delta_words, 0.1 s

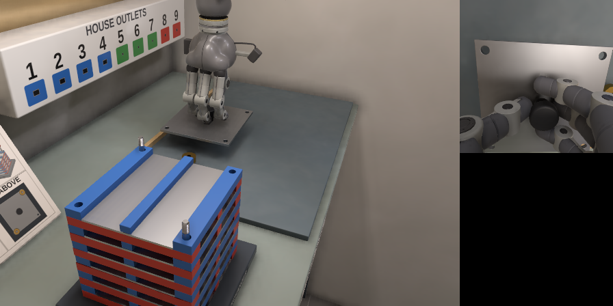R -25 377 823, 0 100 0, -36 0 -93, 22, tips 0 -17 173, 30 6 172, 0 29 178, -30 10 174. Base. Camera 462, 2 51 86, 100 -4 0

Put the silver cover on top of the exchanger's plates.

R left 5 up 37 near 39 tipaway 0 close 15t500523488i500500500m500470491r500495499 B500500500
